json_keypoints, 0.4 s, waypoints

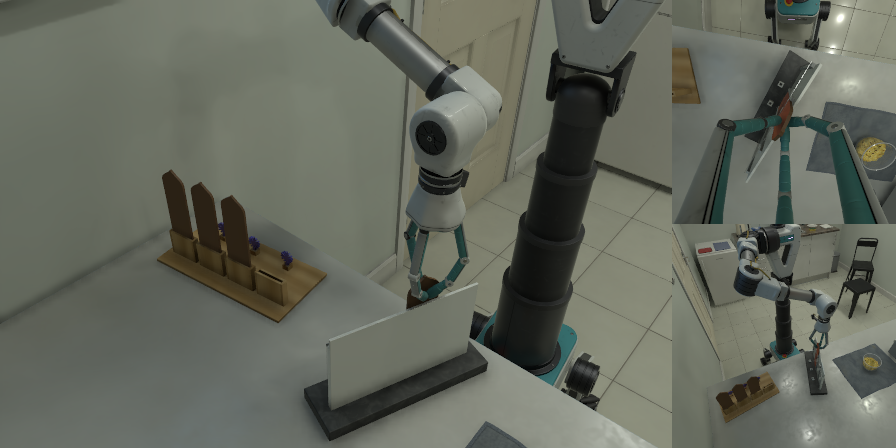R 522 -56 980, 1 -1 -100, 47 88 0, 5, tips 0 -11 200, 5 5 199, -6 5 199. Base. Camera 1206 256 1682, -65 -46 -61, -57 82 -1
{"arm": {"points": [520.2, -54.3, 1099.9, 515.9, -66.5, 979.9, 527.4, -44.8, 979.8], "thumb": [0.0, -10.6, 199.5], "index": [5.4, 5.3, 199.2], "middle": [-6.0, 5.3, 198.7]}, "base": [0.0, 0.0, 0.000]}

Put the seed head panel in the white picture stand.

{"arm": {"points": [520.7, -63.0, 1151.4, 511.3, -83.6, 1031.5, 532.9, -44.8, 1031.4], "thumb": [0.0, -21.3, 199.2], "index": [17.3, 11.0, 199.2], "middle": [-17.5, 10.6, 198.8]}, "base": [0.0, 0.1, 0.000]}
